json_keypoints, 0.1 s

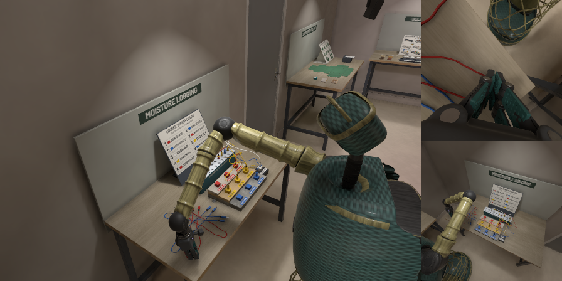R 626 81 39, -19 -5 -98, -29 96 1, 2. Base. Camera 228 808 1166, 31 -80 -52, -94 -33 -5
{"arm": {"points": [649.3, 86.6, 156.8, 629.3, 69.8, 39.1, 622.8, 91.4, 39.3]}, "base": [0.0, 0.0, 0.000]}

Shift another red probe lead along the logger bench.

{"arm": {"points": [650.4, 78.5, 203.5, 629.7, 62.7, 85.9, 623.9, 81.9, 86.1]}}
